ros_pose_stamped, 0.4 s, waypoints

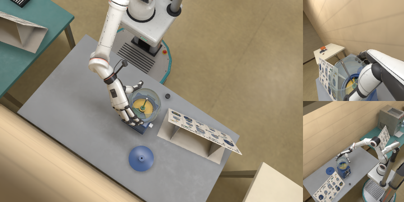R 552 317 1058, -38 67 -63, 87 50 1, 136, tips 22 -41 157, 30 160 170, 6 161 171, -18 156 169, -40 154 142. Base. Camera 903 395 2263, -31 -4 -95, -53 84 14
pose: {position: {x: 0.5524, y: 0.3167, z: 1.0576}, orientation: {x: -0.451, y: -0.783, z: -0.218, w: 0.369}}
gripper: {position: 0.1363}
thumb: {thumb_x: 0.0223, thumb_y: -0.0411, thumb_z: 0.1570}
index: {index_x: 0.0297, index_y: 0.1602, index_z: 0.1698}
middle: {middle_x: 0.0056, middle_y: 0.1609, middle_z: 0.1707}
ring: {ring_x: -0.0181, ring_y: 0.1563, ring_z: 0.1691}
little: {little_x: -0.0402, little_y: 0.1538, little_z: 0.1415}
base: {forward: 0.0000, left: 0.0000, turn_left: 0.000}

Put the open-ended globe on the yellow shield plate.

pose: {position: {x: 0.5507, y: 0.3157, z: 1.0556}, orientation: {x: -0.451, y: -0.783, z: -0.218, w: 0.369}}
thumb: {thumb_x: 0.0227, thumb_y: -0.0434, thumb_z: 0.1557}
index: {index_x: 0.0298, index_y: 0.1614, index_z: 0.1688}
middle: {middle_x: 0.0056, middle_y: 0.1635, middle_z: 0.1696}
ring: {ring_x: -0.0181, ring_y: 0.1587, ring_z: 0.1680}
little: {little_x: -0.0402, little_y: 0.1558, little_z: 0.1395}
